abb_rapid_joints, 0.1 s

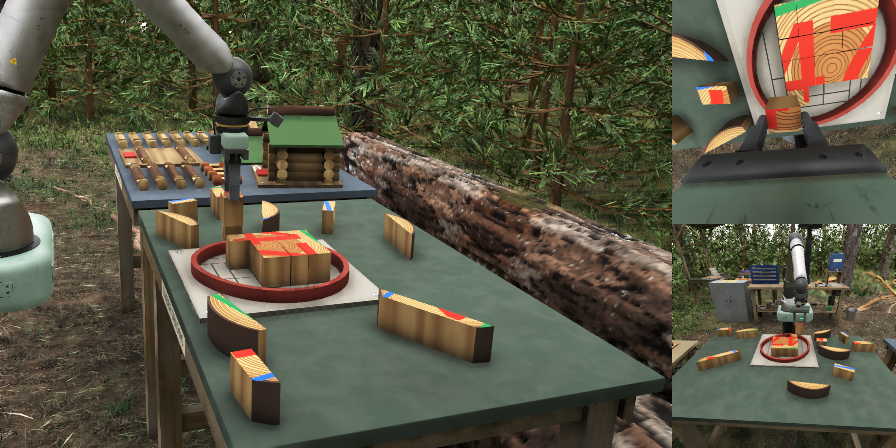R joints -14 19 -5 115 3 46 11, 481 72 160, 0 1 -100, -7 -100 -1, 48. Torso joints 531. Base. Camera 170 -1289 497, 35 89 -28, 93 -36 4
MoveAbsJ [-13.7,19.5,-5.4,114.8,3.0,45.8,10.6], vmax, fine, tool0;
g_MoveTo 47.7;
Set_torso [530.9];
Set_base [0.0,0.0,0.0];

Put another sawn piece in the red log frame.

MoveAbsJ [-8.9,19.1,-6.2,116.0,2.6,45.2,3.2], vmax, fine, tool0;
g_MoveTo 37.8;
